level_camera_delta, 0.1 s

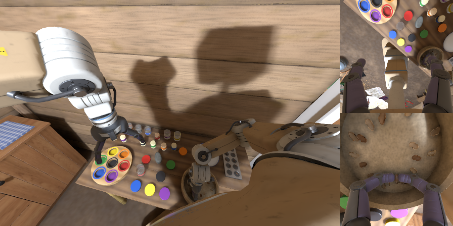R 125 726 183, 0 100 0, 2 0 -100, 5, tips 0 -11 131, 0 10 132. L -165 357 205, 0 100 0, 85 0 53, 126, tips 0 75 146, 0 -74 147. Base. Head -32 42. Camera 754, 0 67 74, 100 0 0

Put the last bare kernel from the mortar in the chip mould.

R500501500500500500495t500505497i500492495 L500500500 B500500500
